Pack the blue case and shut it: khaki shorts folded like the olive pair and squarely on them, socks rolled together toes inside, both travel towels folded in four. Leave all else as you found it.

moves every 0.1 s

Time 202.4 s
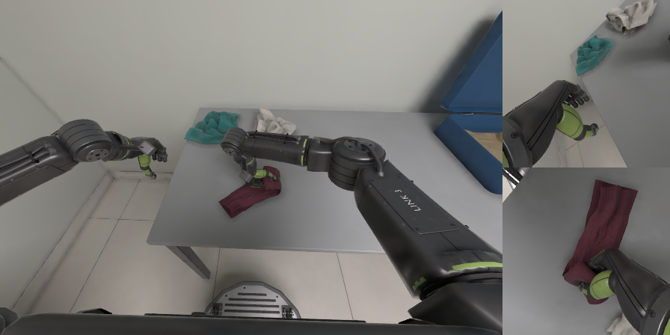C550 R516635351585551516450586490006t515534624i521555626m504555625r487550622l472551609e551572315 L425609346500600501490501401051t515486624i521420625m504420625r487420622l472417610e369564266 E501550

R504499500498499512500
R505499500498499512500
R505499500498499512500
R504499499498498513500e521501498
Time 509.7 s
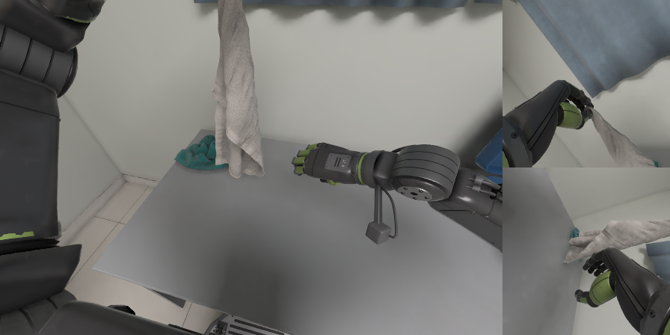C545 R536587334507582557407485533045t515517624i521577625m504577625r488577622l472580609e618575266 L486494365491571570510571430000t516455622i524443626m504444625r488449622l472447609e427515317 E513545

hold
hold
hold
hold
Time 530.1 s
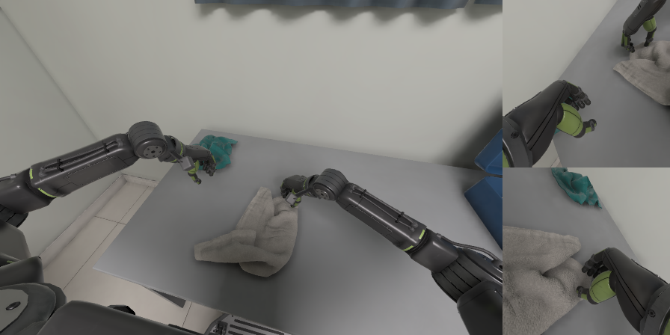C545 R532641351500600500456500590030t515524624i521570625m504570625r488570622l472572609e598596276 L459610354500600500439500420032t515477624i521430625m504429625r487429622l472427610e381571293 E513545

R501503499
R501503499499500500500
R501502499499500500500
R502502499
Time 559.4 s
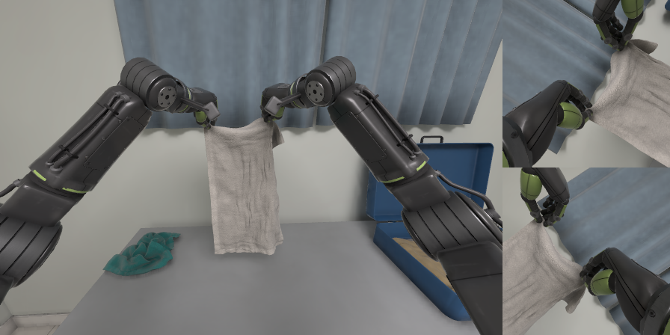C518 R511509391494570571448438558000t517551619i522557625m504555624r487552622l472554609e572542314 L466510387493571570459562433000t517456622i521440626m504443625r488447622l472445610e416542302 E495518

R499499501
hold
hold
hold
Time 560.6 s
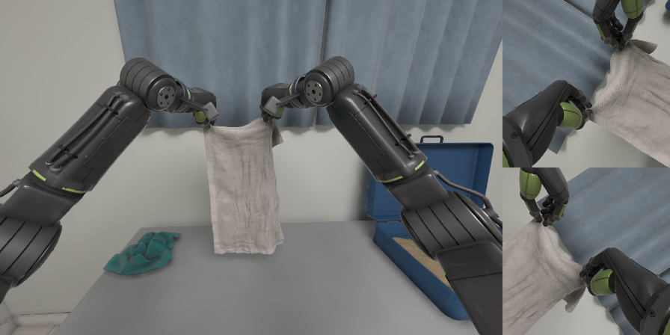C518 R511509391494570571448438558000t517551619i522557625m504555624r487552622l472554609e572542314 L466510387493571570459562433000t517456622i521440626m504443625r488447622l472445610e416542302 E495518

hold
hold
hold
hold
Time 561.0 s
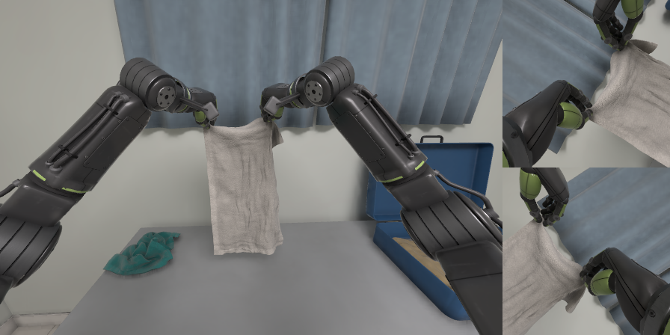C518 R511509391494570571448438558000t517551619i522557625m504555624r487552622l472554609e572542314 L466510387493571570459562433000t517456622i521440626m504443625r488447622l472445610e416542302 E495518

hold
hold
hold
hold
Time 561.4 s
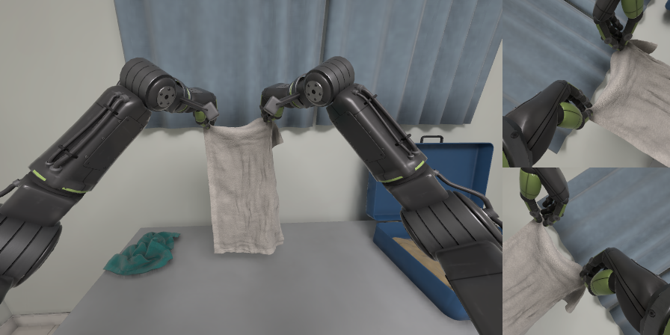C518 R511509391494570571448438558000t517551619i522557625m504555624r487552622l472554609e572542314 L466510387493571570459562433000t517456622i521440626m504443625r488447622l472445610e416542302 E495518

hold
hold
hold
hold
hold
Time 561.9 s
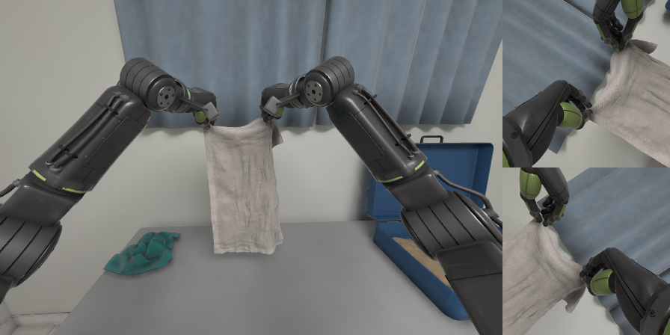C518 R511509391494570571448438558000t517551619i522557625m504555624r487552622l472554609e572542314 L466510387493571570459562433000t517456622i521440626m504443625r488447622l472445610e416542302 E495518

hold
hold
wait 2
E502510
E507534
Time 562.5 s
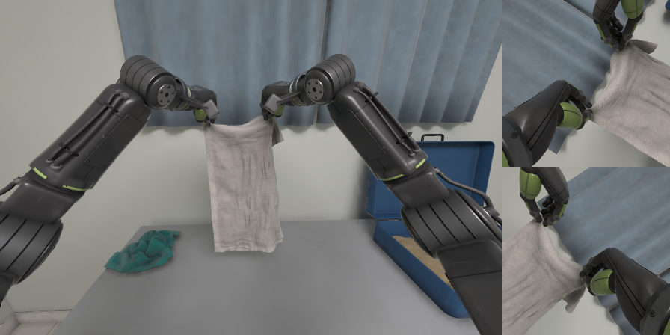C518 R511508391494570571448438558000t517551619i522557625m504555624r487552622l472554609e572542314 L466510387493571570459562433000t517456622i521440626m504443625r488447622l472445610e416542302 E495519

E513564
E517584
E517582
E512559
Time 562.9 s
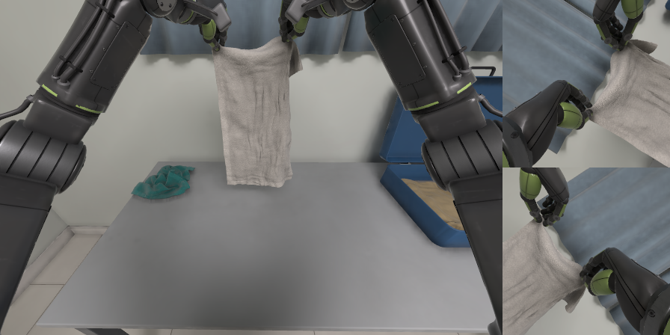C538 R522502392499570571452438562000t517551619i522557625m504555624r487552622l472554609e577536310 L476503390498571570454562436000t517456622i521440626m504443625r488447622l472445610e421536309 E499538

hold
hold
hold
hold
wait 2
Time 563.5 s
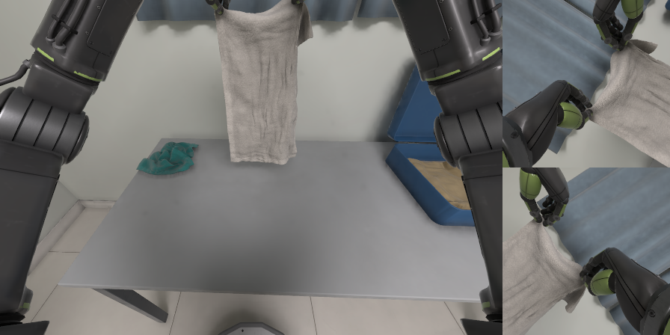C542 R524501392500570571453438562000t517551619i522557625m504555624r487552622l472554609e578535310 L479502391499571570453562437000t517456622i521440626m504443625r488447622l472445610e422534311 E500542

R499502506 L500501506
R499505514501500500500 L500503515501500500500
R500509522502500500500 L501508524503500500500
R501513528503500500500 L501511529504500500500
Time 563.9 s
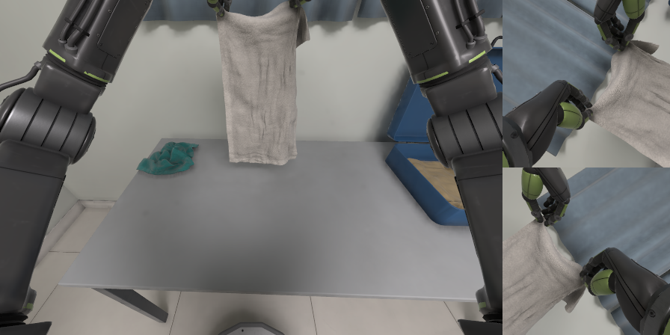C542 R524503398500570572453437561000t517551619i522557625m504555624r487552622l472554609e576536311 L479504398499570571453563438000t517456622i521440626m504443625r488447622l472445610e424535312 E500542

R502517529504500500500 L501515529504501500500
R502519527504500500500 L500517527504501500500
R501521524504500500500 L500520524504500499500t502479490r500501500
R500524521504500501500 L500522522504500499500
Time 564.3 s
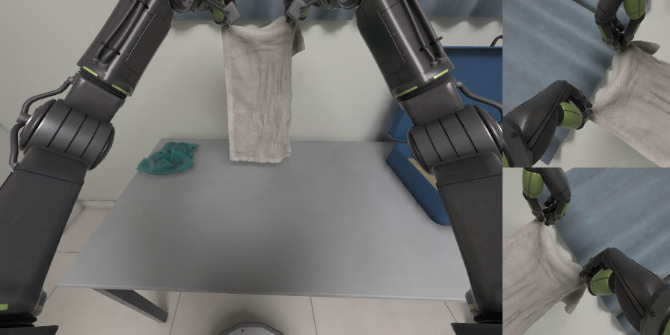C542 R525512410500566575452434558000t517551619i522557625m504555624r487552622l472554609e574542313 L479512410500566575453566441000t517456622i521440626m504443625r488447622l472445610e428540314 E500542

R500526518502500501500 L500526518
R500528516499500500500 L500529514499500500500i499517493
R499530511498500500500 L500530509498500500500
R499531505497500500500 L499531503497500500500
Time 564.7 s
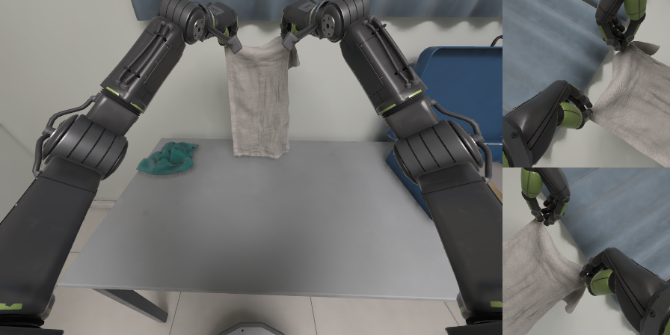C542 R525523417500566575453434558000t517551619i522557625m504555624r487552622l472554609e572549314 L479523417500566575453566441000t517455622i522440626m504443625r488448622l472445610e429547315 E500542

R497529494496500500500 L496529492496500500500
R496526483496500500500e512516497 L495526482496500500500e480517497
R494524476496500500500 L494523476496500500500
R494523474496500500500 L494522474496500500500
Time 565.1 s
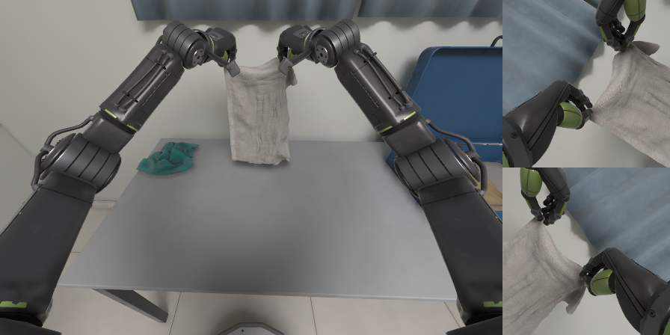C542 R523538412500570571453437562000t517551619i522557625m504555624r487552622l472554609e577556313 L477537412500570571453563438000t517455622i522440626m504444624r488448622l472445610e421555313 E500542

R495523474495500500500 L495523474495500500500
R496523475495500500500 L495523475495500500500
R496522475495500500500 L496522475495500500500
R497522474495500499500 L497521474495500500500
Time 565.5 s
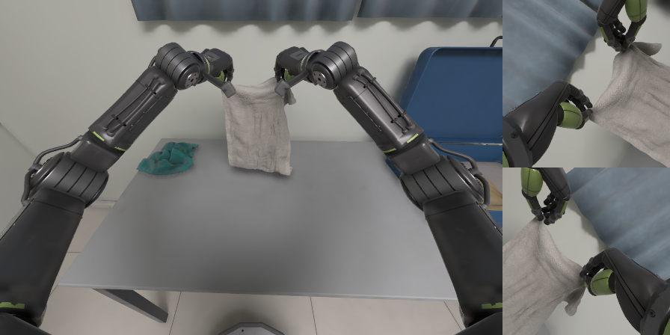C542 R521547403500574567453441565000t517551619i522557625m504555624r487552622l472554609e583564310 L476546402500574567453559434000t517456622i522440626m504444624r488448622l472445610e413563310 E500542

R498521473495500499500 L497520473495500500500
R497521473495500500500e512509493 L497521472495500500500
R498521473495500500500 L498521473495500500500
R498522473494500500500 L499521474495501500500
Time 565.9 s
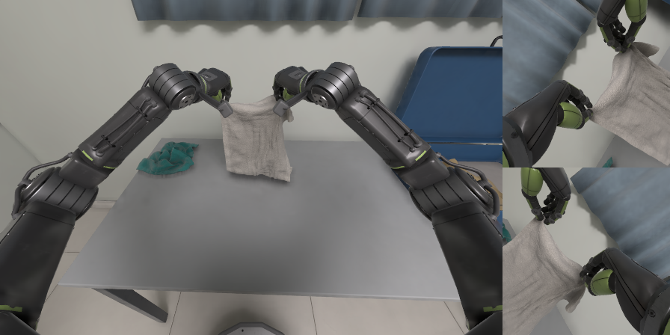C542 R520557392500579562453445569000t517551619i522557625m504555624r487552622l472554609e588568307 L475556391500579562454555430000t517456622i522440626m504444624r488448622l472445610e407569307 E500542

R499522474494500500500 L499521474494500500500
R500522474494500500500 L499522474493500500500
R500522474493500500500 L500522474493500500500e491506493
R500522474493500500500 L500522474493500500500
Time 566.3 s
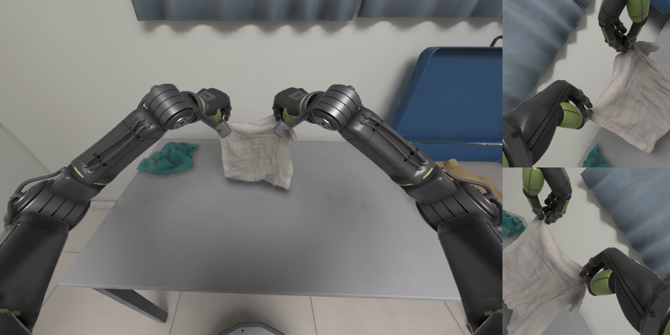C542 R520567380500584555453452574000t517551619i522557625m504555624r487552622l472554609e592573304 L474566380500584555454548426000t517456622i522440626m504444624r488448622l472445610e402573303 E500542

R500522474493500500500 L500522474493500500500
R500523474493499500500 L500523474493500501500
R500522475493499499500 L500522474493500500500
R500522475492500499500 L500522475493500500500
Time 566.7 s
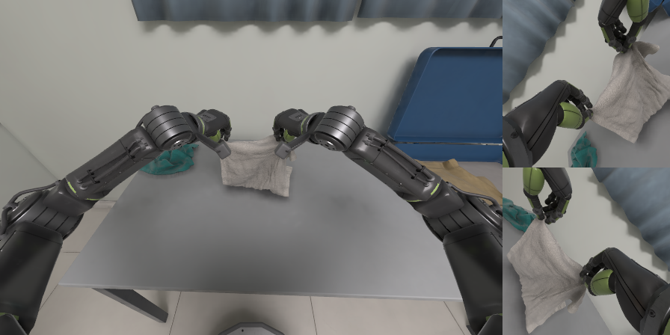C542 R520579368500589545453460579000t517551619i522557625m504555624r487552622l472554609e596577300 L474578367500589545454540421000t517456623i522440626m504444624r488448622l472445610e399577300 E500542

R500523475492500500500 L500522475492500500500
R500523475493500500500 L500522475492501500500
R500523474493500500500 L500522475493501500500
R500522474493500500500 L500523474493500500500
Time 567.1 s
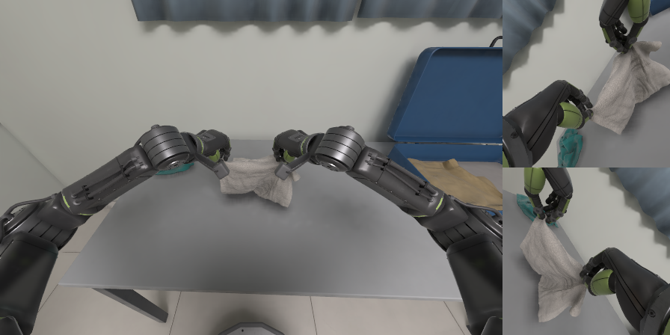C542 R520589357500594535453469582000t517551619i522557625m504555624r487552622l472554609e598581297 L474588357500594535453531417000t517456623i522440626m504444624r488448622l472445610e396581297 E500542

R500523475493500500500 L500522474493500500500
R500522475493500500500 L500522475493500501500
R500522475493500500500 L500522475493500501500e495506493
R500523474493500500500 L500522474493500500500e494506492
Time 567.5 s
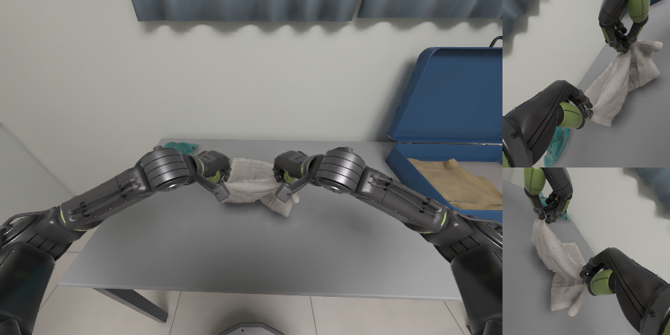C542 R520600346500597525453478585000t517551619i522557625m504555624r487552622l472554609e601586293 L474598346500597525453522414000t517456623i522441626m504444624r488448622l472445610e394585293 E500542

R500523474493500500500e504505492 L500522473493500500500
R500522474493500499500 L500522474494500500500
R500522474494500500500 L500522474494500500500
R500523474494500500500 L500523474493500500500
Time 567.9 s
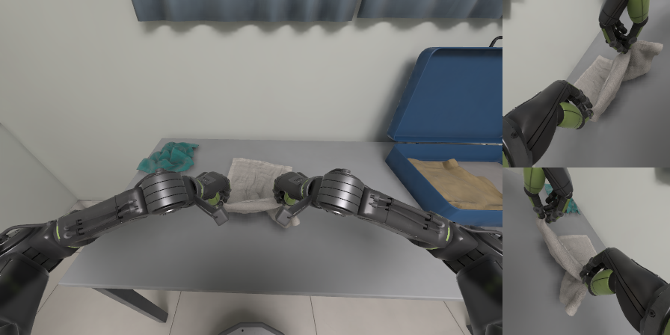C542 R520610335500599516453486587000t517551619i522557625m504555624r487552622l472554609e603589289 L474609334500599516453514413000t517456623i522441626m504445624r488448622l472445610e392589289 E500542

R500522474493500500500 L500522474493500500500
R500521475493500500500 L500521475494500500500
R500517480495500500500 L500517480495500500500
R500513485496500500500 L500512485496500500500
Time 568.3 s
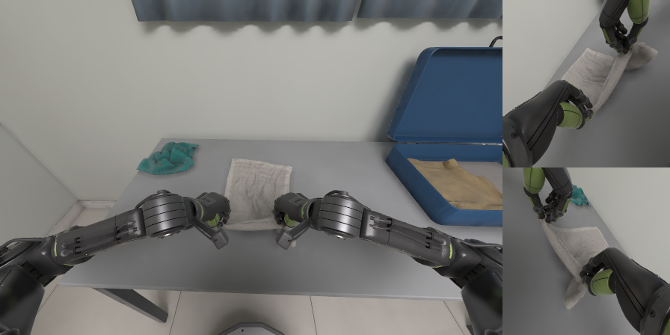C542 R520618325500600507453493588000t517551619i522557625m504555624r487552622l472554609e604593285 L474617325500600508453507412000t517456623i522441626m504445624r488448622l472445610e391593284 E500542

R500506492 L500506492
hold
L500499499
hold
hold
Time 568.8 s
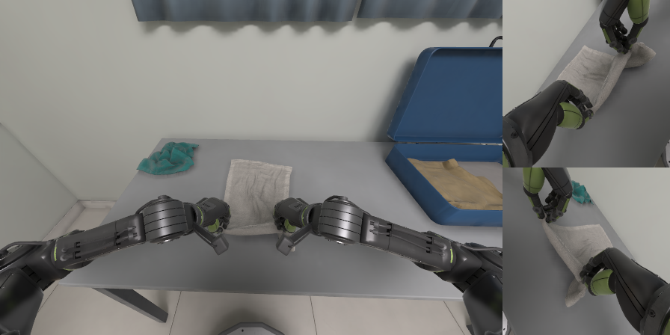C542 R520621322500600505453496588000t517551619i522557625m504555624r487552622l472554609e605594284 L474620322500600505453505412000t517456623i522441626m504445624r488448622l472445610e390594284 E500542

hold
hold
R500499500 L501499500
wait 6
R500501494499500500500 L500501494499500500500
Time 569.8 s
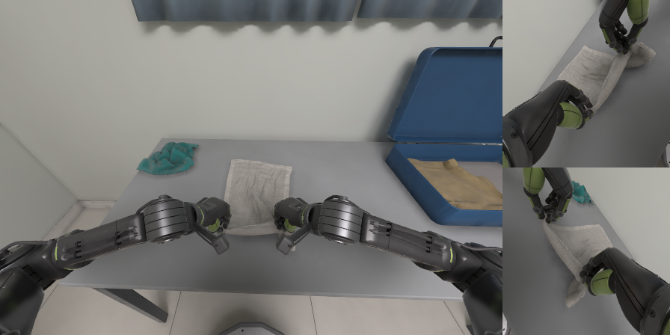C542 R520621323500600505453496588000t517551619i522557625m504555624r487552622l472554609e605594284 L475620322500600505453505412000t517456623i522441626m504445624r488448622l472445610e391594284 E500542

R500503489498500500500 L499503489497500500500
R500507483496500499500 L499507483496500500500
R501509479495500499500 L499509479495500500500
R500511477495500500500 L499511477495500501500
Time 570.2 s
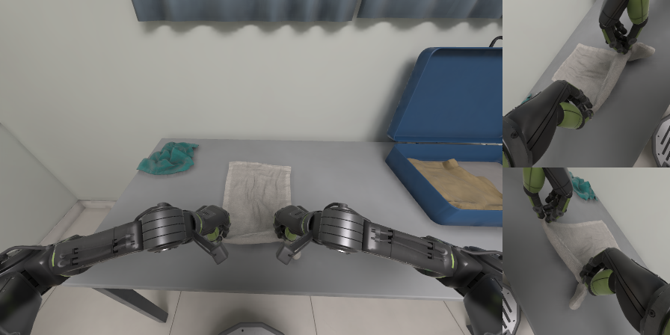C542 R520624316500600500453500588000t517551619i522557625m504555624r487552622l472554609e605595282 L474623316500600500453500412000t517456623i522441626m504445624r488448622l472445610e390595282 E500542

R500512478495500500500 L499512478495500501500
R500513479495500500500 L500513479495500500500
R500513480495500500500 L500513480495500500500
R500511483496500500500 L500511483496500500500
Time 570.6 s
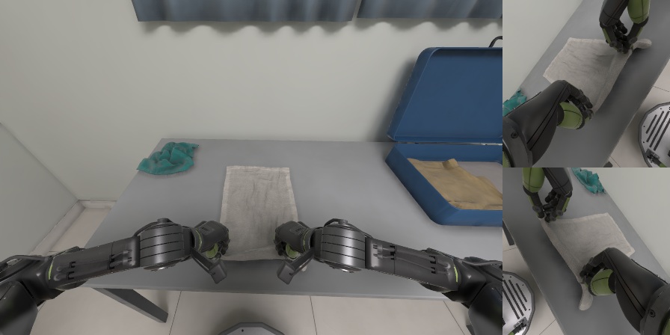C542 R520630307500600492453507588000t517551619i522557625m504555624r487552622l472554609e606598278 L474628307500600492454493412000t517456623i522441625m504445623r488448622l472445610e389598278 E500542

R500508489497500500500 L500508488497501500500
R500504494 L500503493
L500500497499500500500
hold
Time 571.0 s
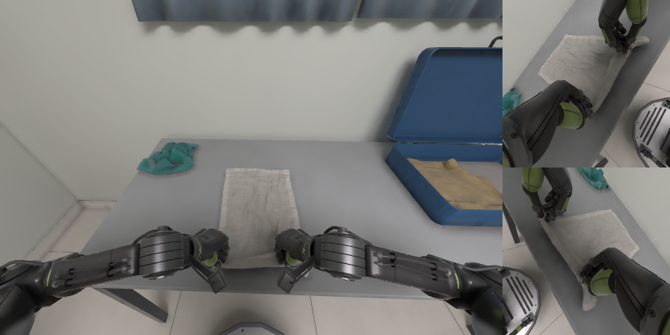C542 R520632304500599490453509588000t517551619i522557625m504555623r487552622l472554609e606599277 L474631304500599490453491412000t517456623i522441625m504445623r488448622l472445610e389599277 E500542

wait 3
Rt501509496i498488495m500497499 Lt501483492i498514495m500503499
Rt500505498i498490497m500498500 L500500500t500486494i499512496m500502499
Rt500504499i499491497 Lt500488495i499511497m500501500r500499500
Rt499496501i500495498m500501500r500503500l500503500 Lt499496498i500507498m500499501r500497500l500497500
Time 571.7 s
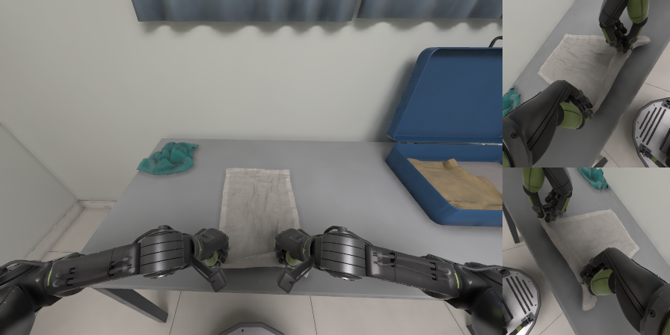C542 R520632304500599490453509588000t517550620i521557626m504554624r487552622l472554609e606599277 L474631304500599489453491412000t517457623i521441626m504445624r488448622l472445610e389599277 E500542

Rt499488503i500500499m500504501r500506500l500506500 Lt498505500i499502499m500497501r500494500l500494500
Rt499485504i500502500m500505501r500506500l500506500 Lt498508501i500500499m500496501r500494500l500494500
Rr500504500 Lt499508502
Lt500505501i500499500m500498501
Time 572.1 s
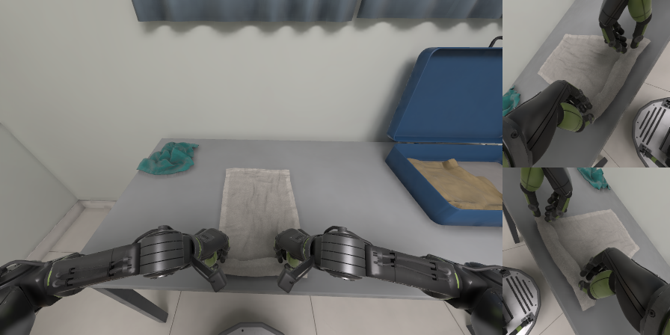C542 R520632304500599490453509588008t515536624i521559625m504559625r487559622l472561609e606599277 L474631304500599489453491412009t515465624i521441625m504441625r488441621l472439610e389599277 E500542

Rt500495500i500503500m500503500r500504500l501504500 L500499500t500504500i500497500m500497500r500496500l500496500
R500500500t500496500 Lm500497500
L501499500t500502500
Rl500501500
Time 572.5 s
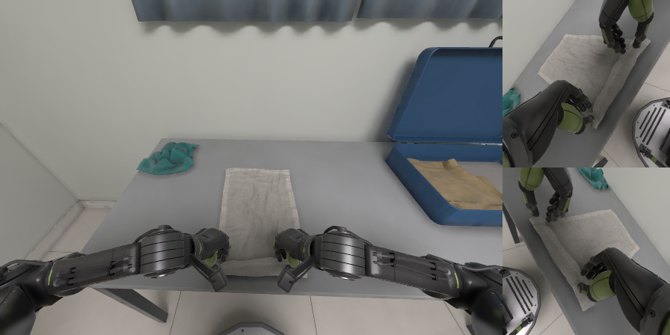C542 R520632304500599490453509588014t515532624i521561625m504561625r487562622l473564609e606599277 L474631304500599489453491412014t515468624i521439625m504438625r488438621l472435610e389599277 E500542

Rt500497500i500503500m500504500r500503500l500503500 L500499500t500503500i500497500m500497500r500497500l500497500
R500499500
L500499500
L500499500
R500499500t500497500i500504500m500503500r500503500l500503500 L500499500t500503500i500496500m500497500r500497500l500497500
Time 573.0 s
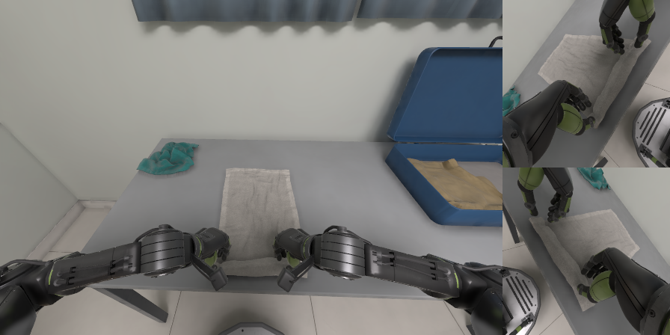C542 R520632304500599489453509588021t515529624i521564625m504565625r487565622l473567609e606599277 L474631304500599489453491412020t515471624i521436625m504435625r488435621l472433610e389599277 E500542

R500498501 L500499501
R500498501t500495500i500505500m500504500r500505500l500505500 L500498501t500505500i500495500m500495500r500495500l500495500
R500498502 L500498502
R501494505501501500500 L500495504501499500500e500495505
